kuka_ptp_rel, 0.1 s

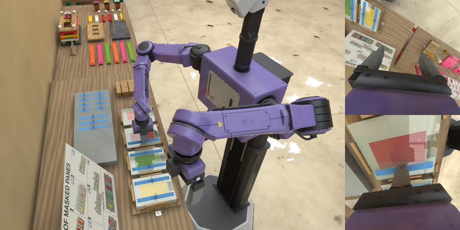R joints 75 59 81 120 -82 -89 17, 403 -202 16, 0 0 -100, -96 28 0, 1. L joints 155 35 30 76 -3 -117 54, 520 334 423, 0 0 -100, 0 100 0, 94. Torso joints 806. Base. Camera 765 673 1054, -38 -63 -68, -87 49 2

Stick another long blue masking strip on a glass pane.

R: PTP_REL {A1 0.15, A2 0.06, A3 0.01, A4 0.11, A5 0.16, A6 -0.11, A7 0.06}
